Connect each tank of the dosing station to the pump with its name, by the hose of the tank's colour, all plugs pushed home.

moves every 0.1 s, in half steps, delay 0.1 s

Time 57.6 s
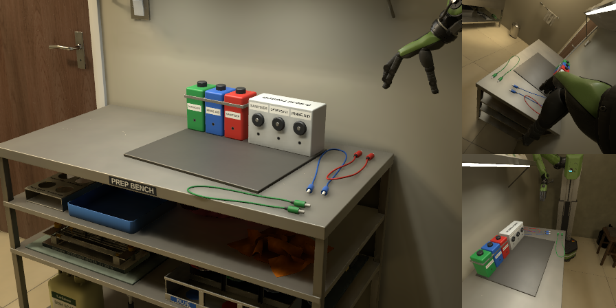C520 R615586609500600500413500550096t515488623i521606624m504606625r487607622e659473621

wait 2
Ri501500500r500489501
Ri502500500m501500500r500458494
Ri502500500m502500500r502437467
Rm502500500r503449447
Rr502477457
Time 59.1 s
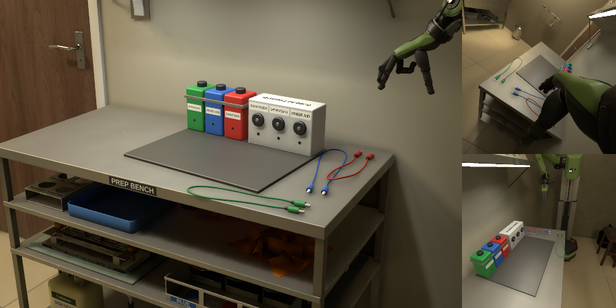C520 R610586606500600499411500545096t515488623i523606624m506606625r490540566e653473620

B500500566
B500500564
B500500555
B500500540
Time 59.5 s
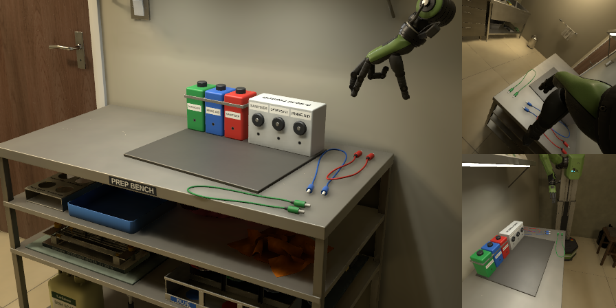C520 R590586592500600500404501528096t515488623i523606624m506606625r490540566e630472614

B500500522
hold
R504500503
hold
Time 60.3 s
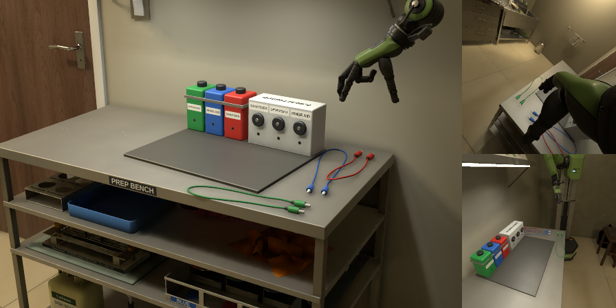C520 R584587585500600500402500520096t515488623i523606624m506606625r490540566e622473610

R520536542498508498500t500512501i500485501m500488500
R532550562497512495500t500512501i501487500m500488500
R541558572497514495500t500512500i501489500m500488500
R546560576499514496500t500513500i500488500m500488500
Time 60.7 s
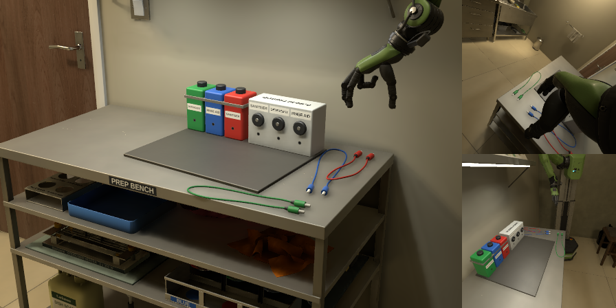C520 R588593593502600498403502525079t515499624i523591625m506595625r490540566e630480618

R549558575501514496500t500513500i500487500m500488500
R551554575501514496500t500512500i500488500m500488500
R553552575501514496500t500511500i500488500m500488500
R557552576503514496500t500510500i500495500m500488500
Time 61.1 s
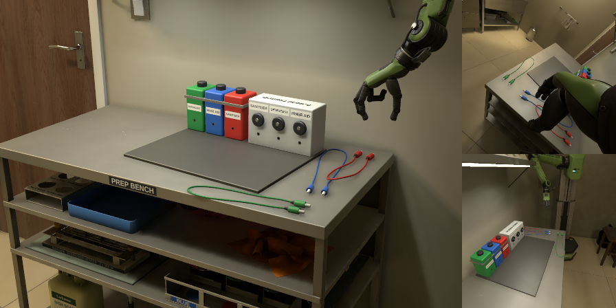C520 R598605609505600497407505535050t515514624i524577625m506581625r490540566e649494628

R560550577502514498500t500509500i500495500m500495500
R561548575502514498500t500503500m500495500
R563544573502514498500t500503500
R565544571502514498500t501507498i499496499m500494498r500500499
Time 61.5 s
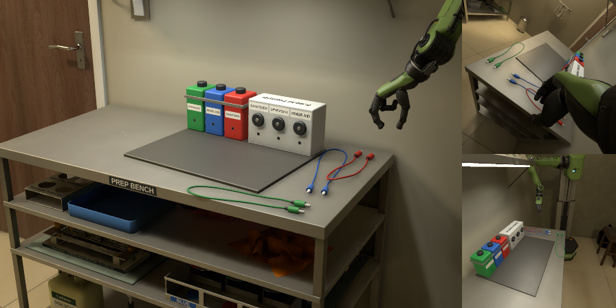C520 R610616625506600497411507544030t515524624i524569625m506571625r490540566e668505631

R567542572504514501500t500502500i500499500m500499500
R568540570504514501500
R570540568504514501500
R570538566506514501500i500501500
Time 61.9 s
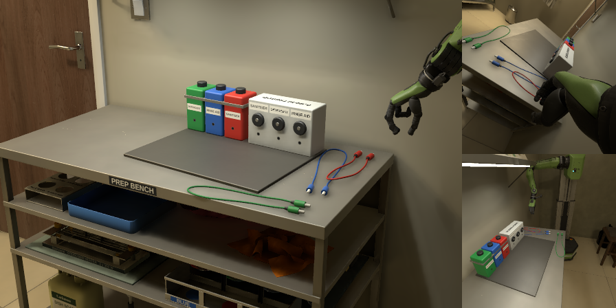C520 R624625641506600498416506554025t515527624i524567625m506567625r490540566e685515628

R569536564506512501500r500500501
R560530552506510501500
R546524540506510499500
R525512522
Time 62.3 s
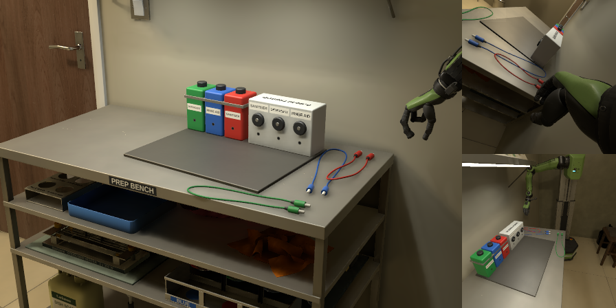C520 R639633654505600501421503561027t515526624i524568625m506568625r490540566e696524623

hold
R500500500500500500500
hold
hold
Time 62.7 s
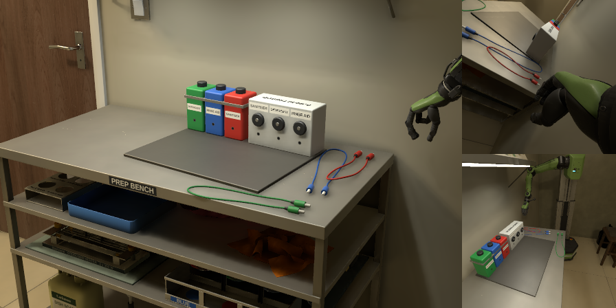C520 R642634657505600503422502563027t515526624i524568625m506568625r490540566e698527622

hold
R498508500e500510500
R498526500e500526500
R498542500e502544498
R500550500e505552497
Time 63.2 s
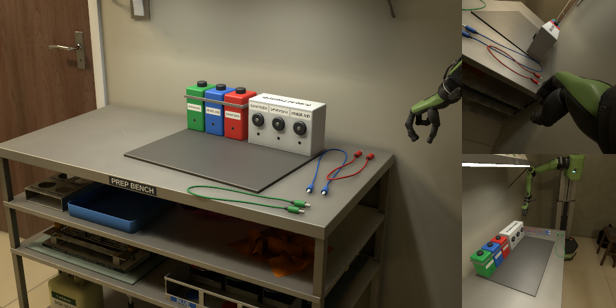C520 R642637657505600503422502563027t515526624i524568625m506568625r490540566e698529622

R500546502e500546500
R500536500e495534503
R498518500e497516504
hold
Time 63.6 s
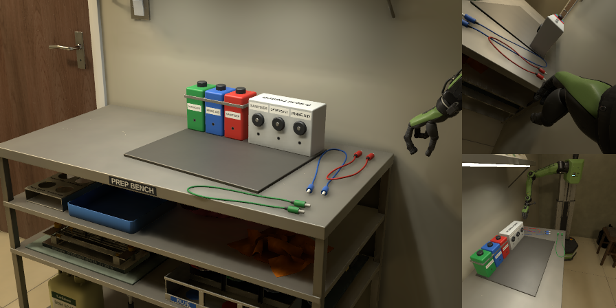C520 R642646657505600503422502563027t515526624i524568625m506568625r490540566e698539622

hold
hold
hold
hold
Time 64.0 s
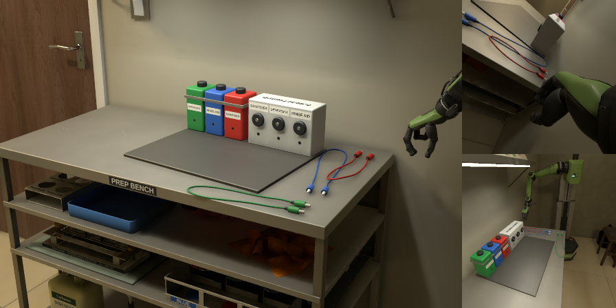C520 R642647657505600503422502563027t515526624i524568625m506568625r490540566e698539622

B506500505
B519500515
B534501527
B547502538
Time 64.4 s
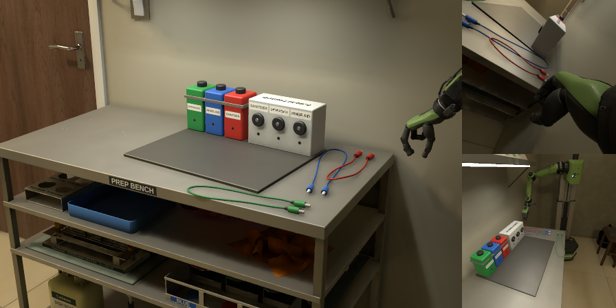C520 R638647657505600503421502562027t515526624i524568625m506568625r490540566e693539623

R488500500 B555502544
B559502546
R501498496 B558502546
B553502543
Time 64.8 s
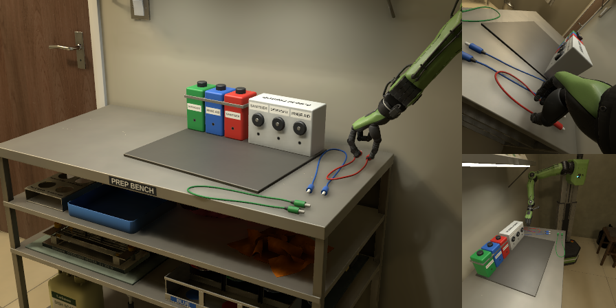C520 R595647655505600503414503552027t515526624i524568625m506568625r490540566e656539628

B543502535
B530501523
B514501510
R512498502
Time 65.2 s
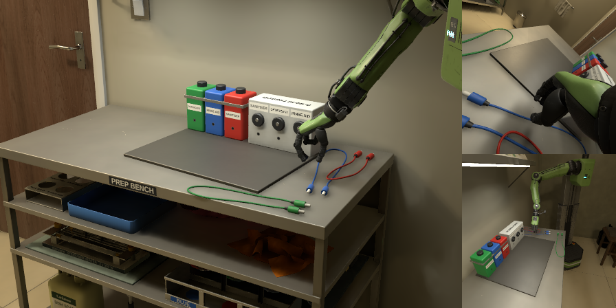C520 R560647648505600504409503542027t515526624i524568625m506568625r490540566e624539628

hold
hold
hold
hold
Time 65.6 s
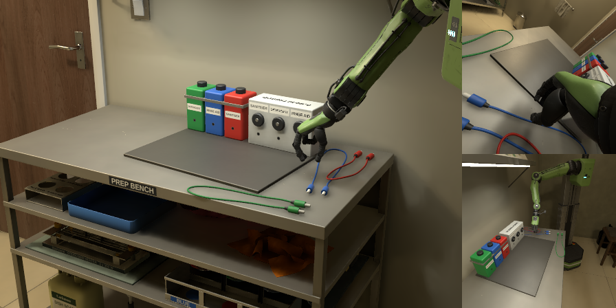C520 R561647648504600504409502542027t515526624i524568625m506568625r490540566e623539628

hold
hold
R500494502492494501500t500501500i500498500m500499500 B500500500
R493488507484488501500t500505499m500498499r500500499
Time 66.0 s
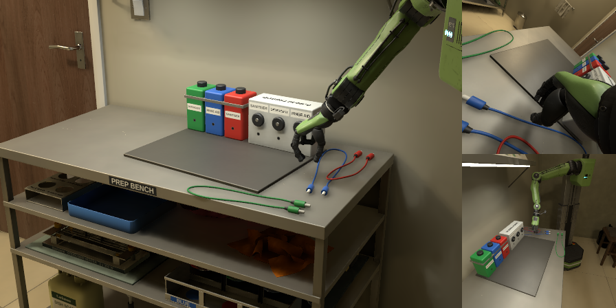C520 R560647648505600504409503542027t515526624i524568625m506568625r490540566e623539628

R492484509477486502500t500501500i500501500m500499500
R501480508471484503500i500499500
R515478505467484503500
R534480503465488502500i500499500
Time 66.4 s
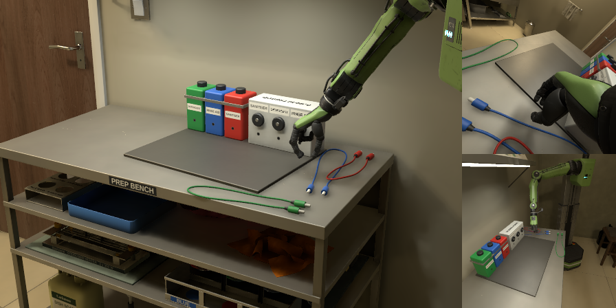C520 R559644649503600492406506534023t515528624i524567625m506567625r490540566e619535629

R560488504465494504500
R579494511466502507500
R588498533477510506500
R586500555491516507500
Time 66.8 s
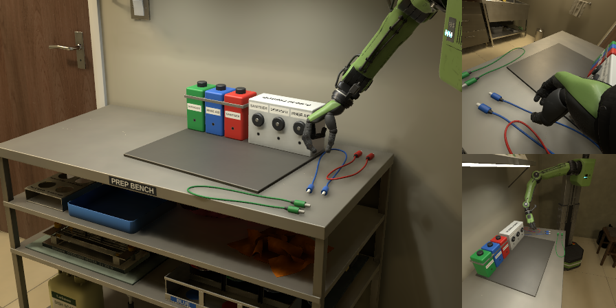C520 R568641649502595467404511525024t515527624i524566625m506567625r490540566e623538628

R578502569504520501500
R566502578515522496500
R554504578522520489500r500500501
R551506571527516482500
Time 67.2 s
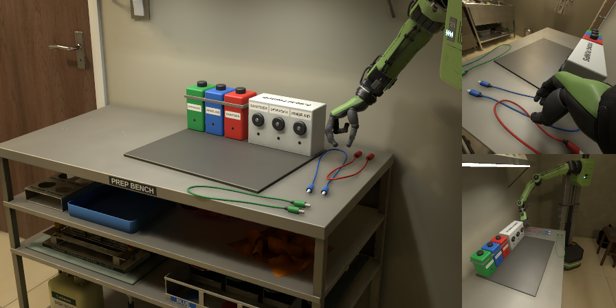C520 R587641664495594465408509538024t515527624i524566625m506567625r490540566e629544625

R546506564530510479500
R544506556530508479500
R541506547528508478500
R538504541526506480500
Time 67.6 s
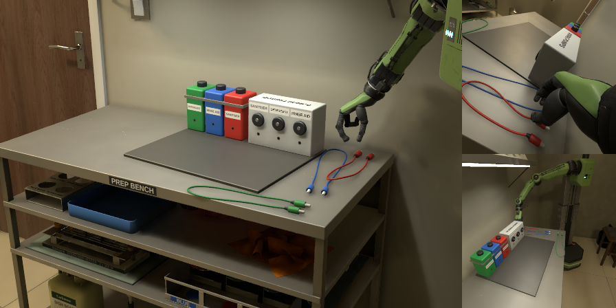C520 R598642678505599485414512549024t515527624i524566625m506567625r490540566e630542626

R533502532521504483500
R525500522514502488500
R512500512509502493500
hold
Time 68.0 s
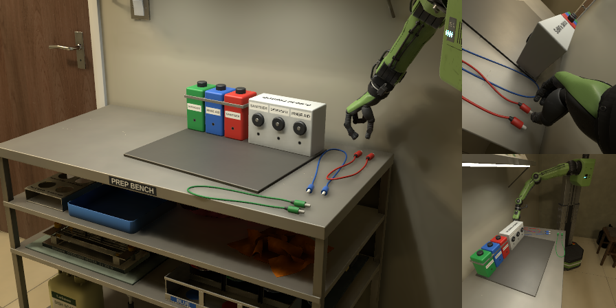C520 R605643686517599500417515554024t515527624i524566625m506567625r490540566e630540626

hold
R500498498
R500502498
R493518491506500503500
R488538484509502506500
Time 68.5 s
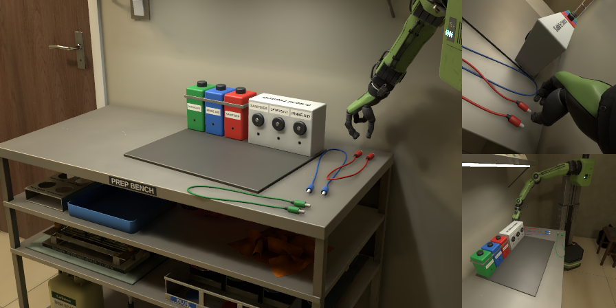C520 R606643686518598501417515554024t515527624i524566625m506567625r490540566e630540626

R489550482513502508500
R492554487515502508500
R495548491511502508500
R497534495507500505500
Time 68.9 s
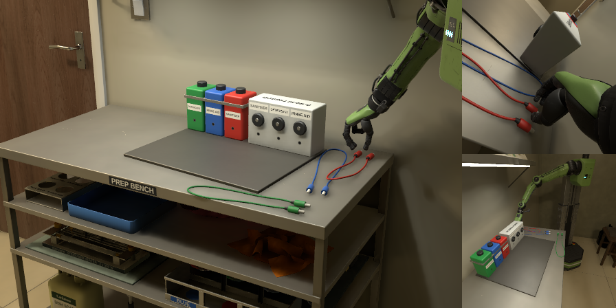C520 R603653684513599509418506556024t515527624i524566625m506567625r490540566e634549622

R498518498504500503500
hold
hold
Rt500504500i500498501m500496500
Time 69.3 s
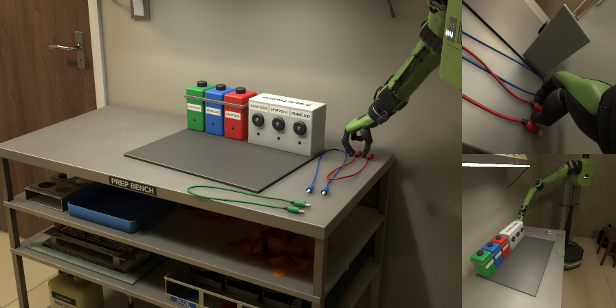C520 R603657683510599513418501557023t515527624i523565625m506567625r490540566e635556619

Rt500505500i500497501m500495500
Rt500505500i500497501m500495500
Rt500505500i501495500m500495500
Rt500505500i501494500m500495500
